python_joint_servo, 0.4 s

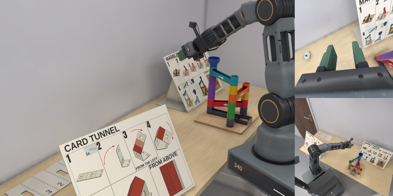R joints 95 8 114 71 7 104, 39 -536 335, 6 -82 -57, -100 -7 0, 38. Torso joints 522. Base. Camera 1011 681 765, -50 -78 -38, -84 54 0
arm.servo_j([1.653, 0.139, 1.997, 1.241, 0.130, 1.813])
arm.gripper.move(0.038)
torso.move(0.522)
base.move(0.000, 0.000, 0.000)

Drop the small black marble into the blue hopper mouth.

arm.servo_j([1.432, 0.198, 1.975, 1.259, -0.008, 1.884])
arm.gripper.move(0.027)
